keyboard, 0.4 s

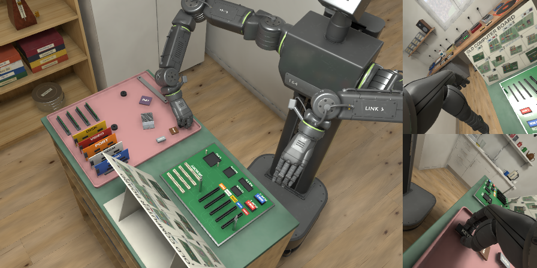R -11 1185 1007, 0 100 0, 63 0 -77, 13, tips 13 25 104, 20 50 105, 6 49 106, -8 34 52, -17 33 47. L 264 872 597, 0 100 0, 61 0 79, 81, tips 13 10 103, 18 -89 104, 3 -90 105, -11 -90 102, -24 -88 86. Base. Camera 1202, 3 78 63, 100 -4 0

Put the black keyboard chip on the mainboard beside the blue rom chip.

R> d7 r21 s52 e7 x13 little 0 1 -1
